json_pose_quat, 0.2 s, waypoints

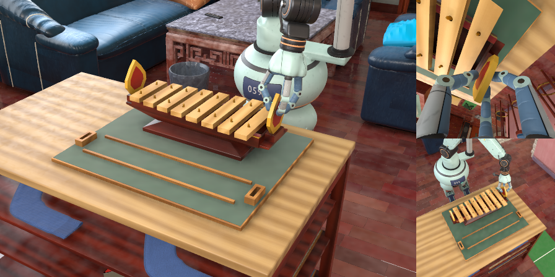R 475 239 158, 19 -5 -98, 0 100 -5, 23, tips 0 -23 146, 15 10 145, -15 10 145. Base. Camera 1544 682 711, -75 -45 -49, -52 85 1
{"arm": {"position": [0.475, 0.239, 0.158], "rotation": [0.097, -0.003, 0.995, -0.026], "gripper": 0.023, "thumb": [0.000, -0.023, 0.146], "index": [0.015, 0.010, 0.145], "middle": [-0.015, 0.010, 0.145]}, "base": [0.000, 0.000, 0.000]}

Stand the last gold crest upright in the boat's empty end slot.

{"arm": {"position": [0.475, 0.239, 0.162], "gripper": 0.034, "thumb": [0.000, -0.026, 0.147], "index": [0.022, 0.013, 0.146], "middle": [-0.022, 0.013, 0.147]}}
